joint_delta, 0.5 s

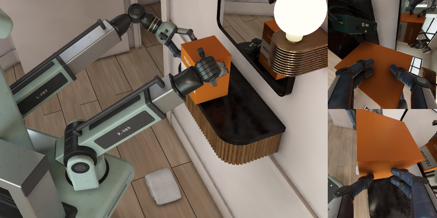R joints 58 122 56 44 -101 5, 433 -471 1238, 69 17 -70, 55 -76 36, 36, tips 0 -27 146, 12 26 147, -12 26 146. L joints -32 108 193 50 -69 136, 558 -357 1232, 6 -88 -47, 23 -44 87, 35, tips 0 26 146, 12 -26 147, -12 -27 147. Torso joints 646. Camera -592 -784 2146, 64 31 -71, 40 -91 -4

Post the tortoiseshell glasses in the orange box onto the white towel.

R434600479527421565499t500500499i500499500m500500500 L570587427480438565502t500503500i500500500m500502500
